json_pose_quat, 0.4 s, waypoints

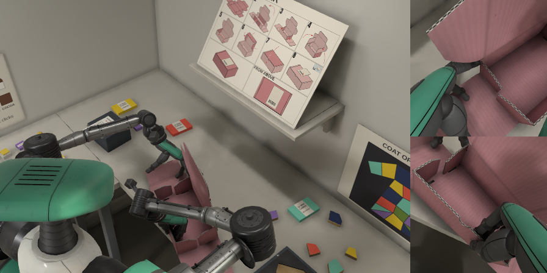R 398 10 847, -9 4 -100, 93 -34 -9, 0, tips 16 39 124, 22 52 126, 4 49 123, -12 45 121, -27 49 109. L 557 135 855, -45 -12 -89, -65 72 23, 96, tips -12 26 110, 56 -122 109, 4 -153 102, -13 -75 122, -38 -123 85. Base. Camera -201 -534 1972, 60 42 -68, 57 -82 0
{"right": {"position": [0.398, 0.010, 0.847], "rotation": [0.041, -0.819, -0.571, 0.023], "gripper": 0.000, "thumb": [0.016, 0.039, 0.124], "index": [0.022, 0.052, 0.126], "middle": [0.004, 0.049, 0.123], "ring": [-0.012, 0.045, 0.121], "little": [-0.027, 0.049, 0.109]}, "left": {"position": [0.557, 0.135, 0.855], "rotation": [0.236, 0.370, -0.898, -0.032], "gripper": 0.096, "thumb": [-0.012, 0.026, 0.110], "index": [0.056, -0.122, 0.109], "middle": [0.004, -0.153, 0.102], "ring": [-0.013, -0.075, 0.122], "little": [-0.038, -0.123, 0.085]}, "base": [0.000, 0.000, 0.000]}

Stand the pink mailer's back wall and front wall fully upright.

{"right": {"position": [0.399, 0.011, 0.842], "rotation": [0.043, -0.818, -0.573, 0.027], "thumb": [0.021, 0.080, 0.099], "index": [0.018, 0.023, 0.111], "middle": [0.005, 0.045, 0.121], "ring": [-0.011, 0.042, 0.119]}, "left": {"position": [0.590, 0.163, 0.841], "rotation": [0.172, 0.295, -0.940, -0.014], "thumb": [-0.013, 0.026, 0.110], "index": [0.059, -0.117, 0.112]}}
